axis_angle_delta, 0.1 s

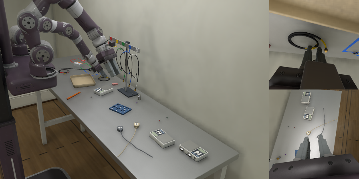R 358 -374 314, 19 -54 -82, -95 -33 0, 27. L 659 254 20, 57 -12 -81, 21 98 0, 16. Base. Camera -318 -1441 819, 54 72 -43, 81 -59 3

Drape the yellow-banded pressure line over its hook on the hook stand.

right position: 0.0 0.0 0.0
left position: 0.1 -0.3 0.0; rotation: 0.00 0.03 1.00 2.5
base: 0.0 0.0 0.0
